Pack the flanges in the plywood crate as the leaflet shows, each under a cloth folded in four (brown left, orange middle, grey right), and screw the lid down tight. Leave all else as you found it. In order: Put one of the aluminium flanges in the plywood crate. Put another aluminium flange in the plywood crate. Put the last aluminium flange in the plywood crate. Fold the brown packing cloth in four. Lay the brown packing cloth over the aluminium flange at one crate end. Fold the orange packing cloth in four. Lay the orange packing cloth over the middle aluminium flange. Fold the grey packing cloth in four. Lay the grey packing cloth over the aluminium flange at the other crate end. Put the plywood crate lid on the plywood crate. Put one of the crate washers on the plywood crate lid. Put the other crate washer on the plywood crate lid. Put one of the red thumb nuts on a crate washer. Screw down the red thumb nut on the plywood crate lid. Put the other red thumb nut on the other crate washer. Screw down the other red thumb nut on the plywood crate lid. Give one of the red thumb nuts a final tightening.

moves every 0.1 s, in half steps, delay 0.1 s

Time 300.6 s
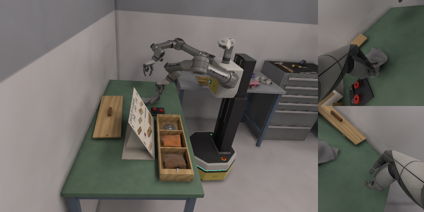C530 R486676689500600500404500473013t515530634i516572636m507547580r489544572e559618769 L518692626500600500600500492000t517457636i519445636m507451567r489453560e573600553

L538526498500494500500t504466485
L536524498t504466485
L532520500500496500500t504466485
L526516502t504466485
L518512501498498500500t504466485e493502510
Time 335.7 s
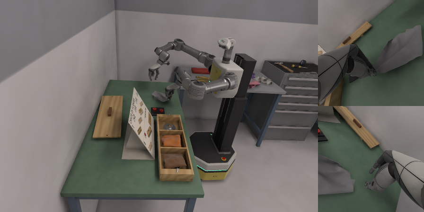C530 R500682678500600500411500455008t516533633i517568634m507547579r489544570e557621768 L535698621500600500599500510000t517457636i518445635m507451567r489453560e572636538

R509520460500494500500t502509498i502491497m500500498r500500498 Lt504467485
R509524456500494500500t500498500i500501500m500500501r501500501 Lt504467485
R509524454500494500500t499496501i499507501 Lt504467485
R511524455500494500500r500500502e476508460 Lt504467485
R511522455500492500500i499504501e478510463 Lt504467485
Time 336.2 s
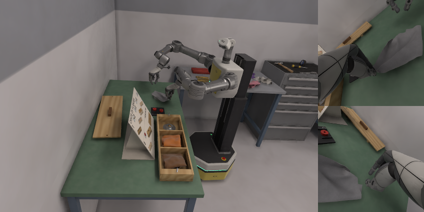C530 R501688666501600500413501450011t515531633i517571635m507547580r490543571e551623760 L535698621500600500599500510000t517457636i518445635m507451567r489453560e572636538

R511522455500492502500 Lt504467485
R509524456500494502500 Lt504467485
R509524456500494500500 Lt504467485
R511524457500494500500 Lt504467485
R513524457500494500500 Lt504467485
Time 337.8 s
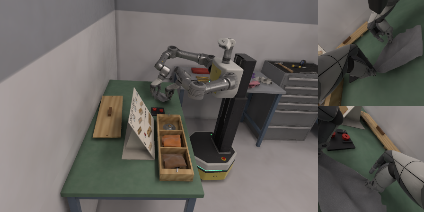C530 R506704644500600500419500441014t515530634i516573636m507547581r489543572e543632742 L535698621500600500599500510000t517457636i518445635m507451567r489453560e572636538

Lt504467485
R502502500 Lt504467485
R502504498 Lt504467485
R502506496 Lt504467485
R502508496 Lt504467485
R502512496 Lt504467485
R502514496498502502500 Lt504467485
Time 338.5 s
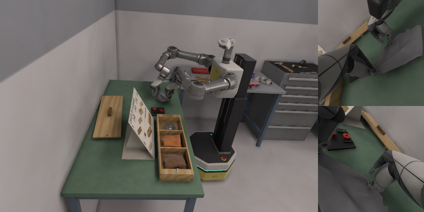C530 R506706643500600500419501441014t515530634i516573636m507547581r489543572e542634741 L535698621500600500599500510000t517457636i518445635m507451567r489453560e572636538

R502514498 Lt504467485
R504512500500500500500 Lt504467485
R504510500 Lt504467485
R502508500 Lt504467485
R502506500 Lt504467485
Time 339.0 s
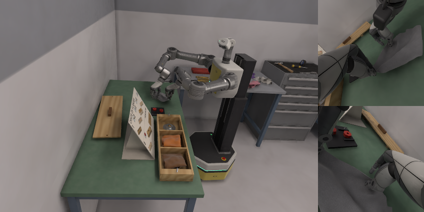C530 R506710642500600500419500441014t515530634i516573636m507547581r489543572e542636740 L535698621500600500599500510000t517457636i518445635m507451567r489453560e572636538

Lt504467485
Lt504467485
R502498500 Lt504467485
Lt504467485
Lt504467485
Rt500504500i500496500 Lt504467485
Rt501505500i501495500 Lt504467485
Ri501495500 Lt504467485
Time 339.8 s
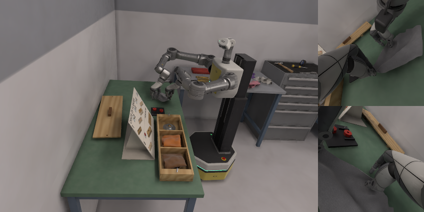C530 R506711642500600500419500441011t515531634i516571636m507547580r489543572e542636740 L535698621500600500599500510000t517457636i518445635m507451567r489453560e572636538

Rt501504500i501495500 Lt504467485
Ri500495500 Lt504467485
Rt500503500i500495500 Lt504467485
Rt500503500i500495500 Lt504467485
Rt500503500i500494500 Lt504467485
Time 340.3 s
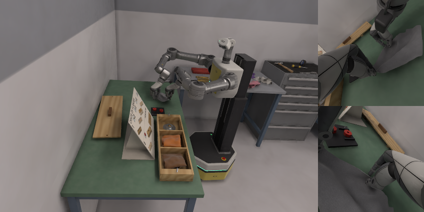C530 R506711642500600500419500441002t516537634i517563636m507547580r489543572e542636740 L535698621500600500599500510000t517457636i518445635m507451567r489453560e572636538

Rt501503501i501494500 Lt504467485
Rt501503500i501494499 Lt504467485
Rt501504500i501493498 Lt504467485
Rt501505500i501494498 Lt504467485
Lt504467485
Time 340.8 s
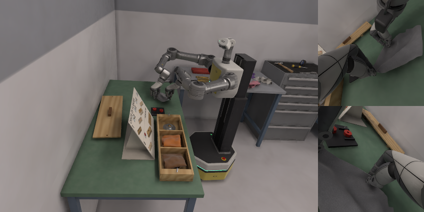C530 R506711642500600500419500441000t517540635i518557636m507547581r489543572e542636740 L535698621500600500599500510000t517457636i518445635m507451567r489453560e572636538

Ri501497499 Lt504467485
Rt502514495i502487496m500500498r500500498 Lt504467485
Rt503524490i504476490m500500496r500500497 Lt504467485
Rt504531486i506469485r500500497 Lt504467485
Rt504532486m500500497r500500497 Lt504467485
Rt504532486m500500497r500500497 Lt504467485
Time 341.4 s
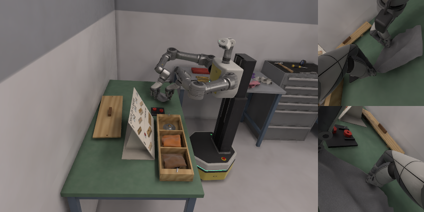C530 R506711642500600500419500441000t517541635i518556636m507547577r489543568e542636740 L535698621500600500599500510000t517457636i518445635m507451567r489453560e572636538

Rt504532486m500500497r500500497 Lt504467485
Rt504532486m500500497r500500497 Lt504467485
Rt504532486m500500497r500501497 Lt504467485
Rt504532486m500500497r500501497 Lt504467485
Rt504532486m500500497r500501497 Lt504467485
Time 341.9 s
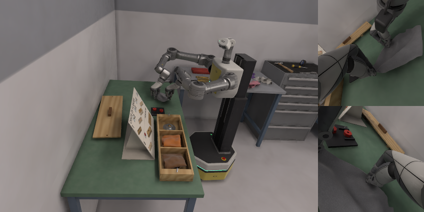C530 R506711642500600500419500441000t517541635i518556636m507547572r489544564e542636740 L535698621500600500599500510000t517457636i518445635m507451567r489453560e572636538

Rt504532486m500500497r500501498 Lt504467485
Rt504532486m500501497r500501498 Lt504467485
Rt504532486r500502499 Lt504467485
R500498500t504532486m500501499 Lt504467485
R496496500500498500500t504532486 Lt504467485
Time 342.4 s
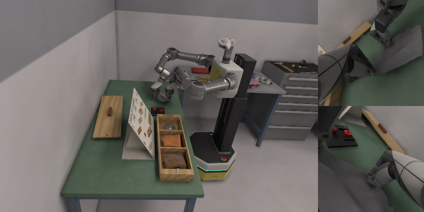C530 R506711642500600500419500441000t517541635i518556636m507548568r489546560e542636740 L535698621500600500599500510000t517457636i518445635m507451567r489453560e572636538

R492494499500496500500t504532486 Lt504467485
R488492497500494500500t504532486 Lt504467485
R484490495500494502500t504532486 Lt504467485
R480488495500494502500t504532486 Lt504467485
R478488497500492500500t504532486 Lt504467485
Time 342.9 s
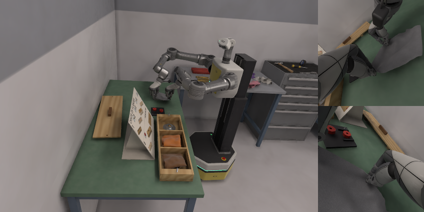C530 R502709641500600500422500438000t517541635i518556636m507548568r489547560e541636739 L535698621500600500599500510000t517457636i518445635m507451567r489453560e572636538

R478490497498494500500t504532486 Lt504467485
R480492497498496500500t504532486 Lt504467485
R484492499500496500500t504532486 Lt504467485
R486492501t504532486 Lt504467485
R490494501500498502500t504532486 Lt504467485
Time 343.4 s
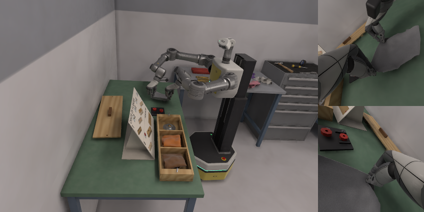C530 R497707640501600500425500434000t517541635i518556636m507548568r489547560e541637738 L535698621500600500599500510000t517456636i519445636m507451567r489453560e572636538

R494498504t504532486 Lt504467485
R496500504t504532486 Lt504467485
Rt504532486 Lt504468485
Rt504532486 L506500500500500498500t504468485
Rt504532486 Lt504468485
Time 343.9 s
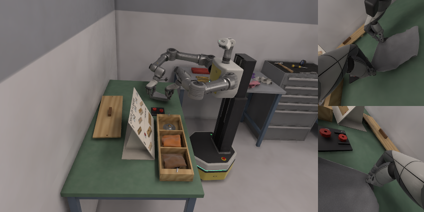C530 R496707639500600500426500433000t517541635i518556636m507548568r489547560e541637738 L535698622500600500599500510000t517455635i519444636m507451567r489453560e572636538

Rt504532486 Lt504468485
Rt504532486 L506498498t504468485
Rt504532486 Lt504468485
Rt504532486 Lt504468485
Rt504532486 Lt504468485
Rt504532486 Lt504468485
Rt504532486 Lt504468485
Rt504532486 Lt504468485
Rt504532486 Lt504468485
Rt504532486 Lt504468485
Rt504532486 Lt504468485
Rt504532486 Lt504468485
Rt504532486 Lt504468485
Rt504532486 Lt504468485
Rt504532486 Lt504468485
Rt504532486 Lt504468485
Rt504532486 Lt504468485
Rt504532486 Lt504468485
Rt504532486 Lt504468485
Rt504532486 Lt504468485
Rt504532486 Lt504468485
Rt504532486 Lt504468485
Rt503526489i504476489 Lt504468485
Rt502521493i503482493 Lt504468485
Rt502517494i502485494 Lt504468485
Rt501514495i500488495 Lt504468485
Rt502513496i500490496 Lt504468485
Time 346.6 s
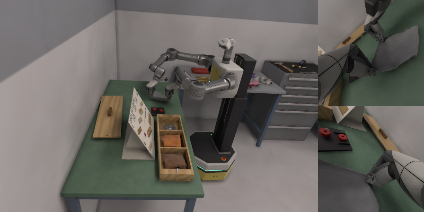C530 R496707639500600500426500433000t517541635i518555635m507548568r489547560e541637738 L535698622500600500599500510000t517455635i519444636m507451567r489453560e572636538

Rt501511497i501492497 Lt504468485
Ri501493498m500500501r500499501 Lt504468485
Rt501509498m500500502r500499502 Lt504468485
Ri501494498m500499503 Lt504468485
Rm500499503r500499502 Lt504468485
Rm500499503r500499502 Lt504468485
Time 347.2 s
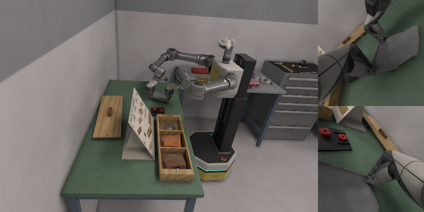C530 R496707639500600500426500433000t517541636i518555635m507547571r489546562e541637738 L535698621500600500599500510000t517455635i519444636m507451567r489453560e572636538

R500498504i501495498r500499502 Lt504468485
R498498504t501508498m500500502r500500502 Lt504468485
R494498506 Lt504468485
R494500506r500500501 Lt504468485
R494500506m500500501 Lt504468485
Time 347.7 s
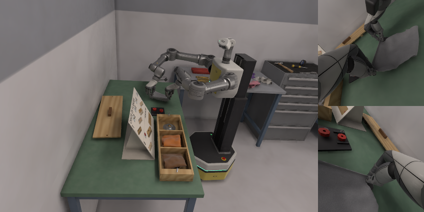C530 R495707640500600500426500433000t517541636i518555635m507547573r489545565e541637738 L535698621500600500599500510000t517455635i519444636m507451567r489453560e572636538

R492498505 Lt504468485
R492498507 Lt504468485
R492498507r500500501 Lt504468485
R492500507 Lt504468485
R492500507 Lt504468485
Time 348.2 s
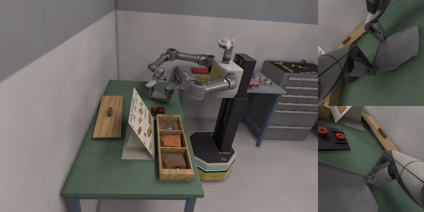C530 R494707640500600500426500433000t517540636i518555635m507547574r489545566e541638738 L535698622500600500599500510000t517455635i519444636m507451567r489453560e572636538

R494498506 Lt504468485
Lt504468485
Lt504468485
Lt504468485
Lt504468485
Lt504468485
Lt504468485
Lt504468485
Lt504468485
Lt504468485
Lt504468485
Lt504468485
Lt504468485
Lt504468485
Lt504468485
Lt504468485
Lt504468485
Lt504468485
Lt504468485
Lt504468485
Lt504468485
Lt504468485
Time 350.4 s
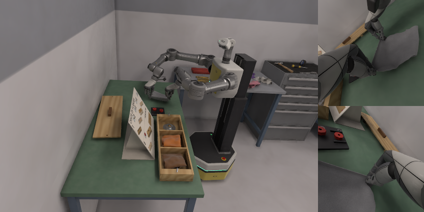C530 R493707641500600500426500433000t517540636i518555635m507547574r489545566e541638738 L535698621500600500599500510000t517455635i519444636m507451567r489453560e572636538

Lt504468485
Lt504468485
Lt504468485
Lt504468485
Lt504468485
Lt504468485
Lt504468485
Lt504468485
Lt504468485
Lt504468485
Lt504468485
Rt501511497i501493498m500500501 Lt504468485
Rt502520493i502485494m499500500 Lt504468485
Rt504529488i505475488m500500498r500500498 Lt504468485
Rt504533485i506471485m500500497r500501497 Lt504468485
